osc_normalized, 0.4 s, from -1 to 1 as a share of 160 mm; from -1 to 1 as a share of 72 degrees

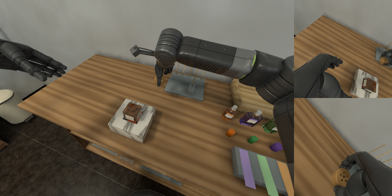R 594 -100 130, 0 0 -100, 98 -20 0, 40, tips 16 19 124, 24 73 125, 6 74 125, -10 41 57, -22 41 51. L 467 237 269, -13 -75 -64, -92 -15 36, 96, tips 15 12 123, 21 -106 124, 4 -106 125, -13 -107 122, -28 -104 102. Base. Head -4 36. Camera 167 -6 458, 69 -6 -72, -8 -100 1

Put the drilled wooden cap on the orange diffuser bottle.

[-0.320, 0.280, 0.066, 0.005, 0.000, 0.219, 0.48, 0.000, 0.000, 0.000, 0.000, 0.000, 0.000, 0.000, 0.000, 0.000, 0.002, 0.011, -0.005, 0.000, 0.000, 0.000, 0.000, 0.000, 0.000, 0.000, 0.000, 0.000, -1.00, 0.000, 0.000, 0.000, 0.000, 0.000, 0.000, 0.000, 0.000, 0.000, 0.000, 0.000, 0.000, 0.000, 0.000, 0.000, 0.000, 0.000, 0.000, 0.000, 0.000]
